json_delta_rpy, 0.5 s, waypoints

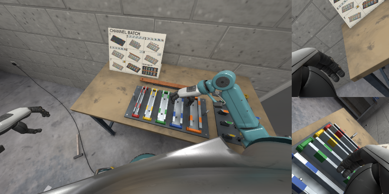R 359 -275 86, 1 0 -100, 51 86 1, 59, tips 15 10 124, 21 83 125, 4 84 126. L 401 380 136, 13 -3 -99, -96 26 -14, 50, tips 15 -14 125, 21 -79 126, 4 -79 125. Base. Head -15 55. Camera 138 -19 546, 55 -15 -82, -26 -97 0

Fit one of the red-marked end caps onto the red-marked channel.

{"right": {"position": {"x": 0.0, "y": 0.0, "z": -0.2}, "grip": 0.74, "thumb": {"thumb_x": 0.9, "thumb_y": -22.1, "thumb_z": -2.0}, "index": {"index_x": -5.9, "index_y": 21.6, "index_z": -1.3}, "middle": {"middle_x": 2.2, "middle_y": -40.2, "middle_z": -47.3}}, "left": {"position": {"x": 0.2, "y": 0.1, "z": -0.2}, "grip": 0.53, "thumb": {"thumb_x": 0.1, "thumb_y": 0.1, "thumb_z": 0.0}, "index": {"index_x": -0.5, "index_y": 0.5, "index_z": 0.0}, "middle": {"middle_x": -0.2, "middle_y": -0.7, "middle_z": 0.0}}, "base": {"forward": 0.2, "left": 0.2, "turn_left": 0.0}}
